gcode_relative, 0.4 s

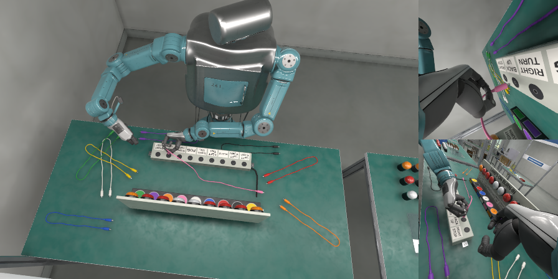R 373 -397 193, -17 20 -97, 76 64 0, 9, tips 17 30 106, 18 64 108, 6 44 74. L 394 -258 106, 77 -44 -47, 50 86 2, 0, tips 18 -41 106, 20 -50 107, 7 -45 61. Base. Camera 844 -34 1293, -42 -1 -91, -10 99 3

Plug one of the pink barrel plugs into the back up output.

T1 G91 G1 X0.0 Y0.0 Z0.0 A0.0 B0.0 C0.0 S8.9
T2 G91 G1 X-0.1 Y0.2 Z-0.8
